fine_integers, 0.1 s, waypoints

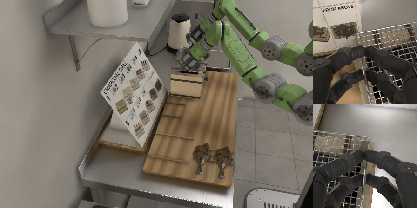R 644 -397 1127, 61 9 -79, 15 -99 -1, 0, tips 18 -7 146, 18 6 146, -18 6 144, -18 -7 144. L 643 -165 1129, 60 -15 -79, -24 -97 0, 0, tips 18 7 146, 18 -6 146, -18 -7 145, -18 6 145. Base. Camera 459 1047 1866, 20 -75 -62, -97 -24 -2
64400,-39744,112702,-29136,-2110,-10047,0,1840,-741,14575,1842,563,14634,-1842,552,14448,-1842,-686,14449,64343,-16539,112890,28759,-3504,9919,0,1842,670,14576,1842,-634,14591,-1842,-652,14513,-1842,634,14497,0,0,0

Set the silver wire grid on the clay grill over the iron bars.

64422,-39628,111354,-29260,-2176,-10012,0,1840,-507,14475,1842,203,14498,-1842,503,14414,-1842,-645,14412,64337,-16438,111562,28799,-3468,10006,7,1842,468,14485,1842,-246,14436,-1842,-473,14414,-1842,529,14398,-67,-11,-3
